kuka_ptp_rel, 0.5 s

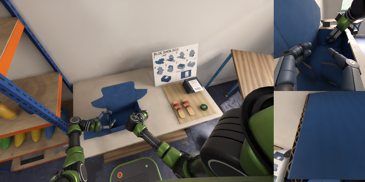R joints -30 -10 94 -54 -83 -40, 479 -145 47, 59 -4 -81, 0 100 -4, 19, tips 0 -17 143, 12 21 145, -12 17 147. L joints 9 7 62 65 -112 -29, 474 52 102, 33 -93 -18, -94 -31 -14, 42, tips 0 30 145, 12 -29 147, -12 -29 147. Torso joints 713. Base. Head -16 56. Camera 99 -19 927, 54 -16 -83, -28 -96 0

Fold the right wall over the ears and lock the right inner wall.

R: PTP_REL {A1 3.44, A2 -2.57, A3 3.32, A4 3.78, A5 6.54, A6 -3.27}
R: GRIP(0.1)
R: SET_thumb({thumb_x 0.0, thumb_y 5.5, thumb_z -2.0})
R: SET_index({index_x 0.0, index_y -5.3, index_z -1.1})
R: SET_middle({middle_x 0.0, middle_y -4.1, middle_z -0.8})
L: GRIP(42.2)
L: SET_thumb({thumb_x 0.0, thumb_y 0.0, thumb_z 1.0})
